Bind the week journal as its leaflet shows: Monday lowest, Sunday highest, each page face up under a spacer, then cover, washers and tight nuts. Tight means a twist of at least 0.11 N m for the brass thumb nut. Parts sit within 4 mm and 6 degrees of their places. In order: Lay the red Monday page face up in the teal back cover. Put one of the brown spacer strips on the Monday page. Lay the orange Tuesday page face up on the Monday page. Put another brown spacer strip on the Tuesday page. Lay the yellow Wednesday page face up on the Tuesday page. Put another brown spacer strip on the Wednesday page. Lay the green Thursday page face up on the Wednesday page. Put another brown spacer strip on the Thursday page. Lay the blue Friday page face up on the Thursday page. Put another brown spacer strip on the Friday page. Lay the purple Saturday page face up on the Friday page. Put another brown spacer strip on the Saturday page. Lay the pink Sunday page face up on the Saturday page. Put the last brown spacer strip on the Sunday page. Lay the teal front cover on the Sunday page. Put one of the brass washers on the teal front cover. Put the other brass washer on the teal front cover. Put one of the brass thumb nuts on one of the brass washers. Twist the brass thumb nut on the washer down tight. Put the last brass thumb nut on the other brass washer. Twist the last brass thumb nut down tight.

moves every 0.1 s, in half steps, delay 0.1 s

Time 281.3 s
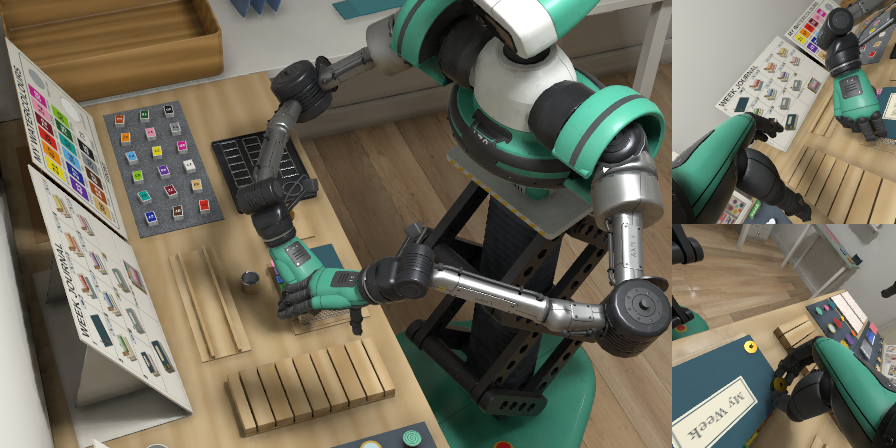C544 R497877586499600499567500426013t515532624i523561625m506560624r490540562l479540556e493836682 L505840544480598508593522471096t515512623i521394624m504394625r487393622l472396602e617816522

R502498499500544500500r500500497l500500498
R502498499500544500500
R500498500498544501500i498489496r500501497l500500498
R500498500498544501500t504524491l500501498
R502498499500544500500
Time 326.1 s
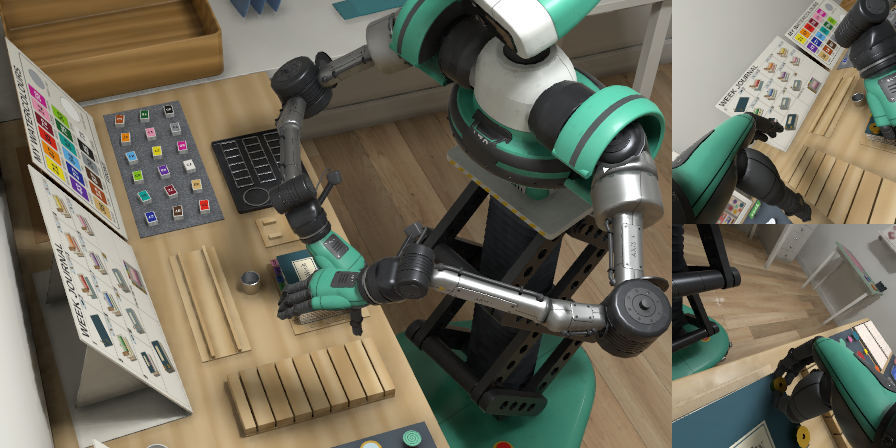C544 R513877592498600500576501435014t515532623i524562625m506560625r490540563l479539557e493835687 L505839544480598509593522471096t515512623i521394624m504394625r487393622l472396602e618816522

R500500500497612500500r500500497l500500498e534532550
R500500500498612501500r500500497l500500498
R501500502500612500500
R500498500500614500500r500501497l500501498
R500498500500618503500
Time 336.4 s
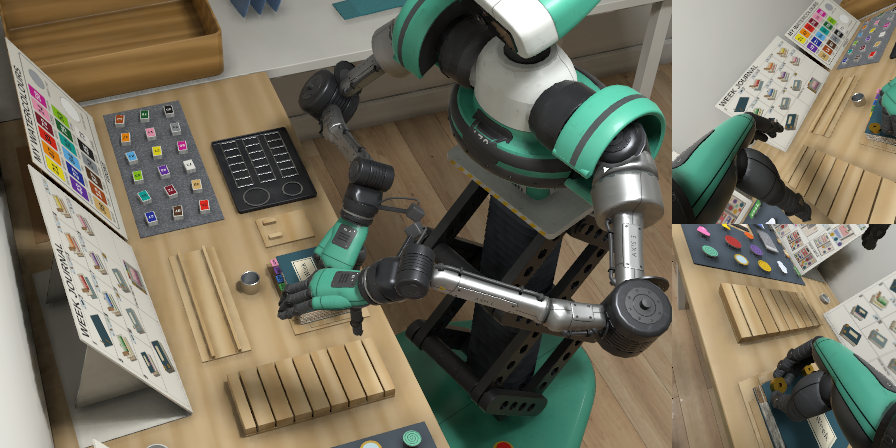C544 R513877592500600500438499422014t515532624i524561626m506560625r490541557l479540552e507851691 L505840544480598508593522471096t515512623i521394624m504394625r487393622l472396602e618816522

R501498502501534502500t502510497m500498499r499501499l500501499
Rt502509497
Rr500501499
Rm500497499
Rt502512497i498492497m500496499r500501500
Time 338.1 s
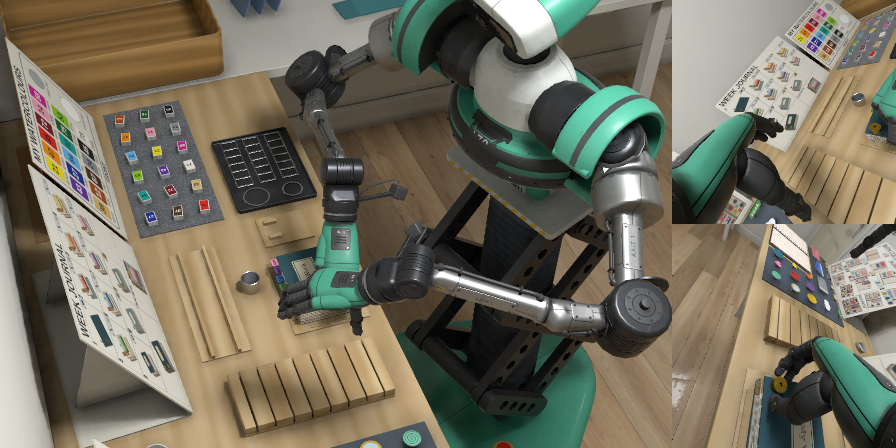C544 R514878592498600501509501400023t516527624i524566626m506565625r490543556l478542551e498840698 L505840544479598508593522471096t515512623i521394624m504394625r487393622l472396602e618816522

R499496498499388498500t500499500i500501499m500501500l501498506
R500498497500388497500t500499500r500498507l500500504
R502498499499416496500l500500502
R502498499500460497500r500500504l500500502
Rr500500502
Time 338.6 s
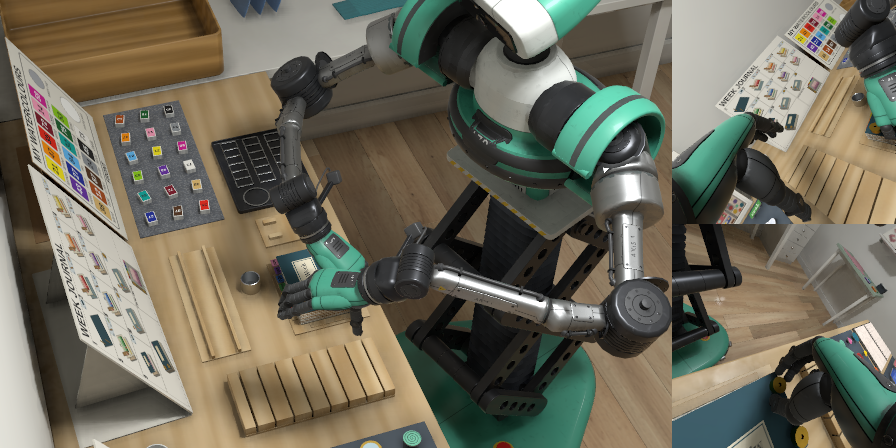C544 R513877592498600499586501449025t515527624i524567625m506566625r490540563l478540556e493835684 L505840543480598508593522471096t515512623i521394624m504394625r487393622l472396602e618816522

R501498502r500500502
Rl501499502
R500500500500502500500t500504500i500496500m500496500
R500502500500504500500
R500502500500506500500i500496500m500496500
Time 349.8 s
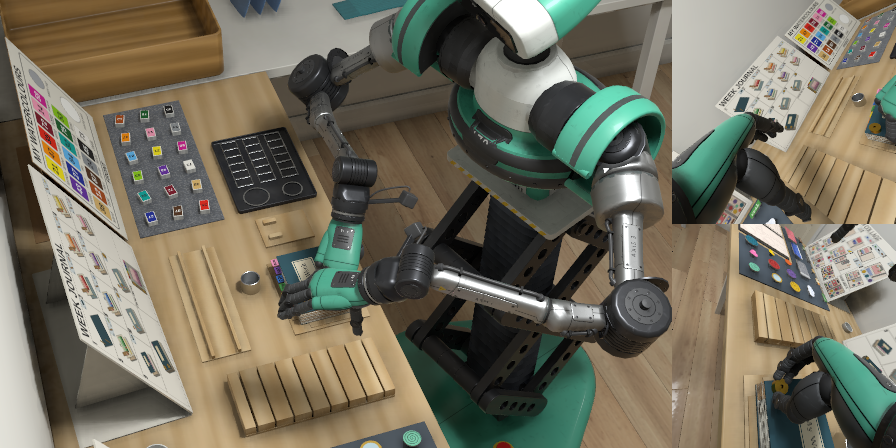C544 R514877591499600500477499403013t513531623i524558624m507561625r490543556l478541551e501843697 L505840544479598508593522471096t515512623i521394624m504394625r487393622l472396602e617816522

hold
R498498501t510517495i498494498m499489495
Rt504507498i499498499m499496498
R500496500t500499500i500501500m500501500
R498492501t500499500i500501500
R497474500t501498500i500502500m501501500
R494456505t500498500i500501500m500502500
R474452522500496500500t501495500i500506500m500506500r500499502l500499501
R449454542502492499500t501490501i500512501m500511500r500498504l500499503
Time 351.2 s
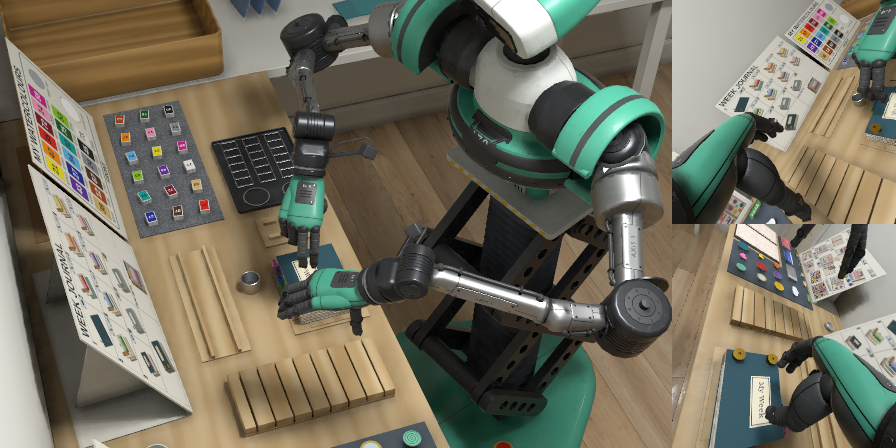C544 R497861605499600499486499401056t514511625i524582626m507583626r490540563l478540556e496826713 L505840544479598509593522471096t515512623i521394624m504394625r487393622l472396602e618816522

R433468554502488499500r500500502l500500502
R447474543502492499500r500500502
R462482530500494500500
R480490517
Rl501499501
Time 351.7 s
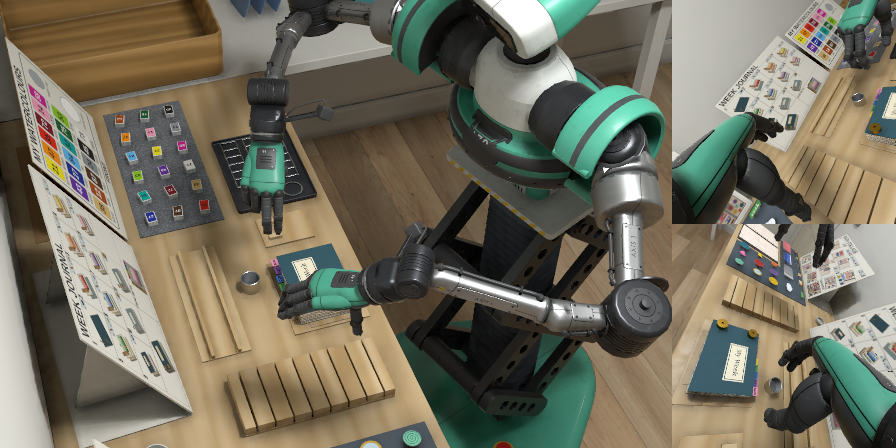C544 R482854617500600500495500400060t515509624i524584626m507584626r490541565l478540559e498814723 L505840544479598509593522471096t515512623i521394624m504394625r487393622l472396602e618816522

hold
hold
hold
hold
hold
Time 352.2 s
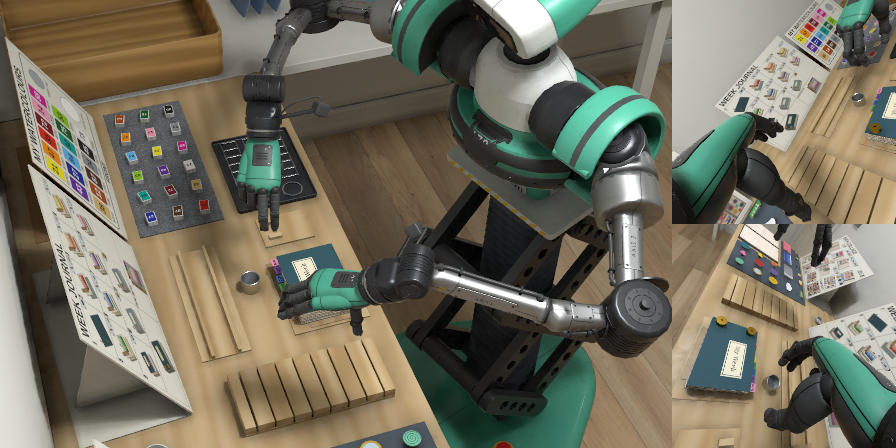C544 R480853619499600500496500400060t515509624i524584626m507584626r490541566l479539560e498813724 L505840544480598508593522471096t515512623i521394624m504394625r487393622l472396602e618816522

hold
hold
hold
hold
hold
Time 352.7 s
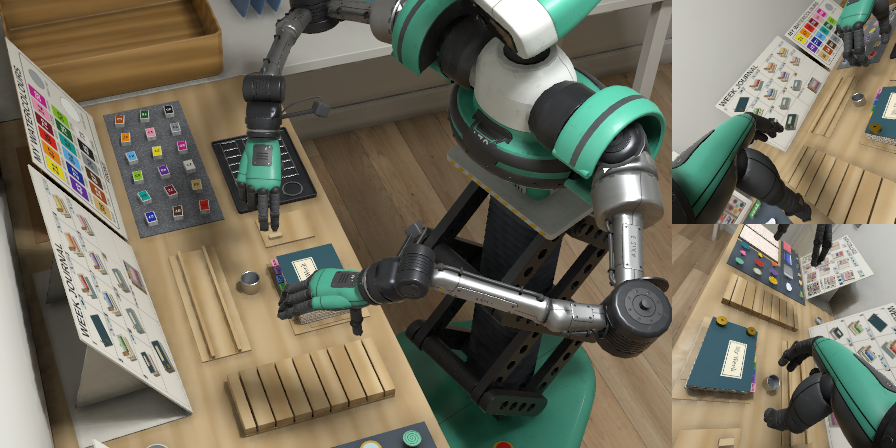C544 R480853619499600500496500400060t515509624i524584626m507584626r490541566l479539560e498813724 L505840544480598508593522471096t515512623i521394624m504394625r487393622l472396602e618816522

done
